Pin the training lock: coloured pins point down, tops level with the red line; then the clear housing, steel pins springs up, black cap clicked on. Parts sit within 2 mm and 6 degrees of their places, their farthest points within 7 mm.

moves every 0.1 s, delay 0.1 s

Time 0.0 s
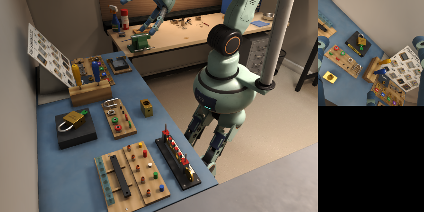C538 R481568457426555461444482581142t500418647i571541647m429541647e606519517

hold
B503503500
B510509500
B518517500
B526525500
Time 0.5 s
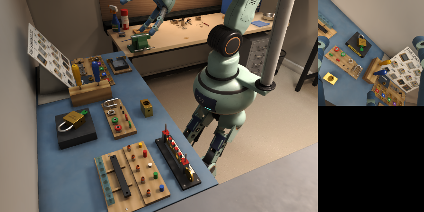C538 R480568452426555461444483581142t500418647i571541647m429541647e605519512

B530529500
B530529500
B527526500
B520519501
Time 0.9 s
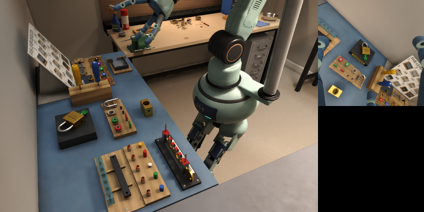C538 R478568434426555461444482581142t500418647i571541647m429541647e602519495

B512511501
hold
hold
hold
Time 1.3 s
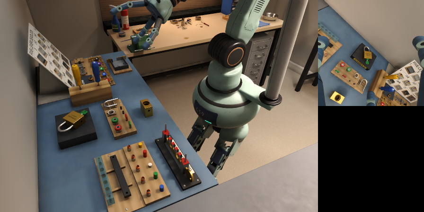C538 R477568430426555461444482581142t500418647i571541647m429541647e602519490

hold
hold
hold
hold
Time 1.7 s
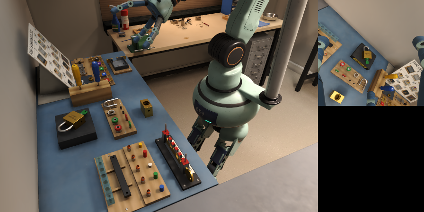C538 R477568430426555461444482581142t500418647i571541647m429541647e602519491

R502503499502498500500t500504500i496498500m504498500
R504506497504495500500t500512500i490494500m510494500
R507510495506493501500i490494500m510494500
R508512493507491501500t500509499i491495499m509495499
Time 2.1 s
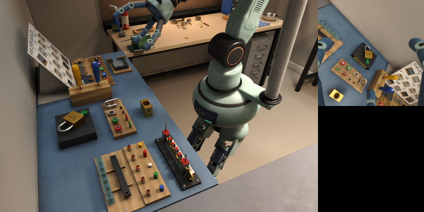C538 R478570429428556459440479577130t500427647i563537647m437537647e602519491

R509513492508490500500t500506500i491495500m509495500
R509514493508490500500t500506500i490495500m510495500
R510514493508490501500t500506500i490494500m510494500
R510514493508489501500t500507500i490494500m510494500
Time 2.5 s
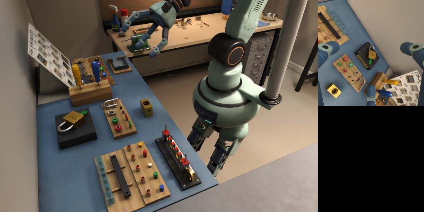C538 R483576426433560456430470565107t500436647i552530647m448530647e600518492

R509513492508489500500t500507500i490494500m510494500
R509513492508490500500t500508500i490494500m510494500
R509514493508490501500t500508500i490494500m510494500
R510514493508490501500t500509500i490494500m510494500
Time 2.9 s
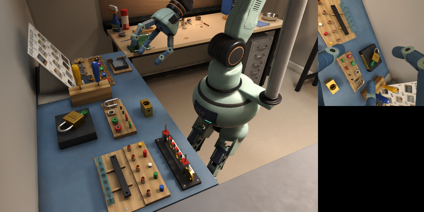C538 R487582423440565454422462549082t500445647i540523647m460523647e598518493

R509513493508490500500t500509500i489494500m511494500
R509514492508490500500t500511500i489494500m511494500
R509514492508490501500t500512500i489494500m511494500
R509513493508490501500t500512500i490494500m510494500
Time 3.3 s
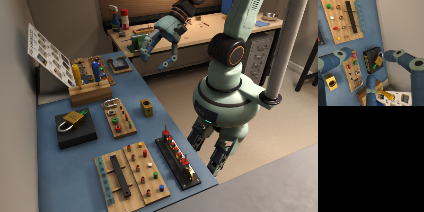C538 R492589419446571454416455529051t500459647i526515647m474515647e594517494

R509513493508490500500t500512500i495497500m505497500
R509514492508490500500t500512500i496498500m504498500
R510514492508489500500t500504500i497498499m503498499
R510513493508489501500t500509497i486492494m514492494
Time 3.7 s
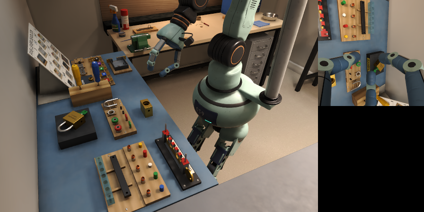C538 R496595416453576455413452510032t500473647i519511647m481511647e590516494

R509513493508490501500t500505500i499500500m501500500
R509513492508490500500t500509497i491495496m509495496
R509513492508490500500t500501501i506503502m494503502
R509514492508490501500t500499501
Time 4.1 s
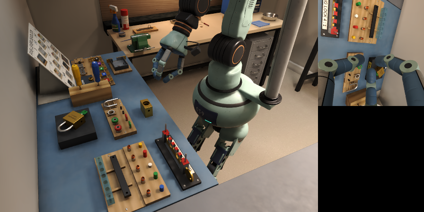C538 R500601413459581457413451491016t500481645i512507644m488507644e584514494

R509514493508490501500
R509514493508490500500
R510513492508490500500
R510513492508490501500
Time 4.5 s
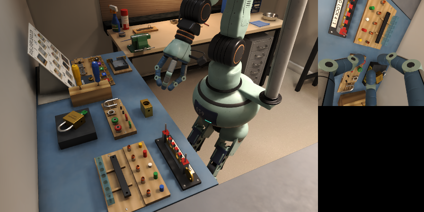C538 R504606411464585461416452474026t500478646i518510646m482510646e580514492

R509514492508490501500
R509514492508490500500
R509514492508490500500
R510514492508489501500
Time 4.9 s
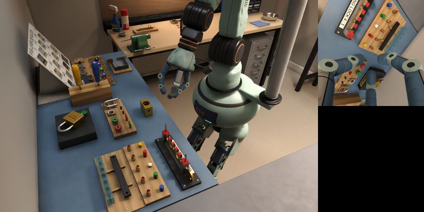C538 R508612407468589467422455456027t500478646i518510646m482511646e574513489

R510513492508490501500
R510513493508490500500
R509514492508490500500
R509514492508490501500
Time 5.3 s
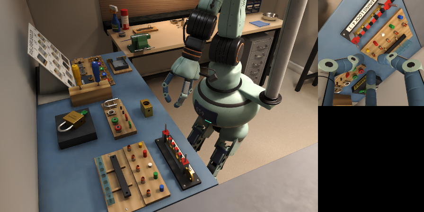C538 R513619404472592474432462438027t500478646i518510646m482511646e566512483

R510514492508490501500
R510514492508490500500
R509514492508490500500
R509514492508490501500
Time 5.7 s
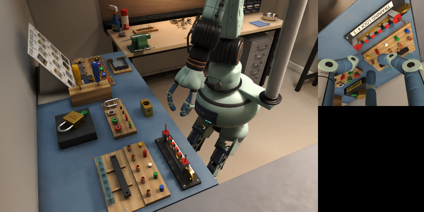C538 R517625401474595481443470424027t500478646i518510646m482511646e561512475

R510514492508489501500
R510513493508490500500
R507510494506492500500
R504507496504495500500
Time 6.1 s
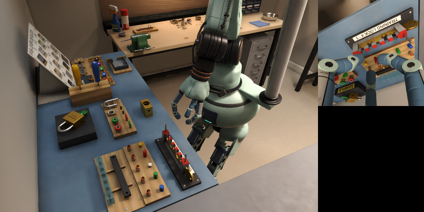C538 R521631398475596488455478414027t500478646i518510646m482511646e557513468

R502504499
R501501500
hold
hold
R495500499500502499500
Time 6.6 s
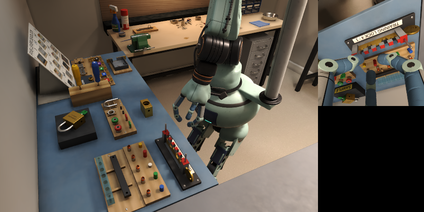C538 R521632398476596490456479413027t500478646i518510646m482511646e557514466

R488500497500506498500
R479500494500511496500
R473500492500514494500
R469500492500516493500
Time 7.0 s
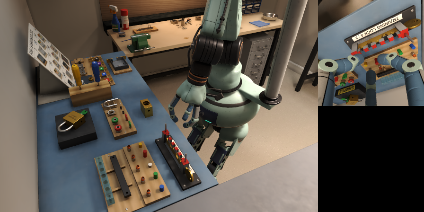C538 R516632396478597492448481417027t500478646i518510646m482511646e555514463

R468500492500517493500
R468503492501517494500
R468509492501517494500
R468519492500517494500
